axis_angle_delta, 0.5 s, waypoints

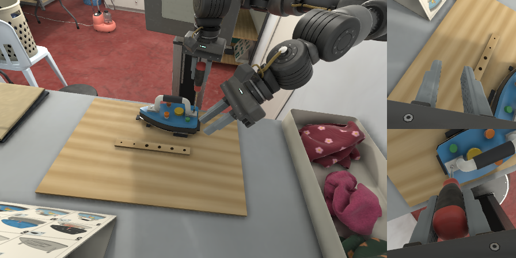R 391 92 1024, 0 0 -100, -9 -100 0, 29. L 606 141 1039, 30 -64 -71, -91 -42 0, 26. Camera 917 126 1367, -66 -3 -75, -17 98 11

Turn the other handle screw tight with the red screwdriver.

right position: 0.0 -0.1 0.1; rotation: 0.00 0.00 1.00 72.0; gripper: 0.0
left position: 0.0 -0.1 0.0; rotation: -0.36 -0.92 0.14 0.2
